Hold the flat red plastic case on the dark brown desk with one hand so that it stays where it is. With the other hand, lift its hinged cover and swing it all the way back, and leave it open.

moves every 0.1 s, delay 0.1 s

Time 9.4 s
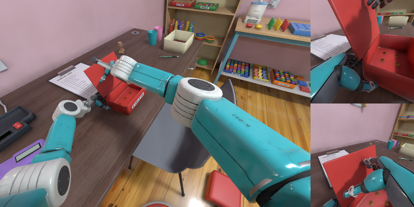C548 R453570350424564511507490599063t510492581i514570582m503570583r492570580l481569568e520548294 L449599340568566532542501409056t510502582i514436583m502436583r492435581l482438571e448569261

R535494475 L483488484500494500500i500496500m500496500l499495498
R536493473 L483486481501493500500l499495498
R536494473 L486486480501492499500e489511481
R535495473500500500500 L489485479500492499500
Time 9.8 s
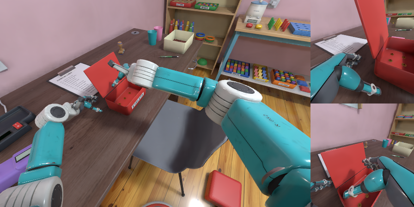C548 R468567340424564511507491599063t510492581i514570582m503570583r492570580l481569568e540551296 L442594334565565538550501413063t510508581i514430582m502430583r492430580l482433569e444575254

R535495473 L490484479500493499500
R534496473 L491484479501493500500
R533497473 L493483479501493500500
R531497474 L495484481500494499500
